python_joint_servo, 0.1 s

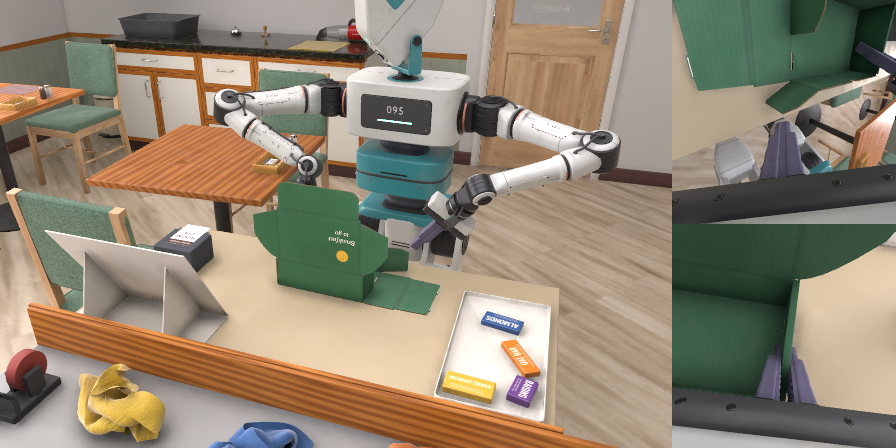R joints 94 47 -124 132 40 -67 98, 419 -185 29, 46 1 -89, 5 -100 2, 9. L joints 81 71 -103 130 -73 49 -127, 289 124 81, -13 -62 -78, 17 -79 59, 0. Torso joints 338. Base. Camera 1638 511 845, -81 -38 -45, -42 91 -1
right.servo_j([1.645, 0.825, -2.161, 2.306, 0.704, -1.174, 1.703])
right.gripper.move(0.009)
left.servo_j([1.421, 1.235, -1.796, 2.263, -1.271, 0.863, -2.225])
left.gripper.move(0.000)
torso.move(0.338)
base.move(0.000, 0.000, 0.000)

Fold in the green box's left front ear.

right.servo_j([1.632, 0.799, -2.166, 2.295, 0.695, -1.201, 1.720])
right.gripper.move(0.005)
left.servo_j([1.329, 1.173, -1.875, 2.290, -1.529, 0.661, -2.129])
